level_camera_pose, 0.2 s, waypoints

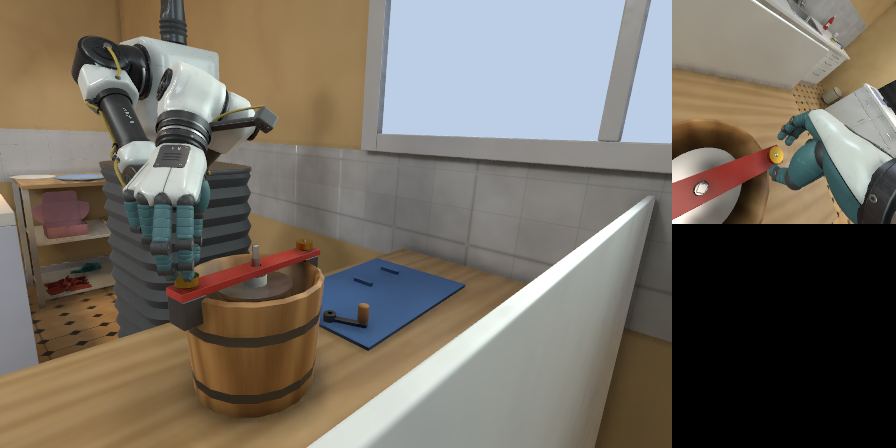R -170 151 416, 1 100 -1, 10 -1 -100, 41, tips 15 19 124, 24 75 125, 6 74 125, -10 43 59, -22 41 54. Base. Camera 366, 1 23 97, 100 -4 0
R457538354501600499510499400041t500500500i500500500m500500500r500500500l500500500 B500500500

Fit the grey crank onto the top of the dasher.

R456535353503600497495497400041m500501500r500497504l501499504
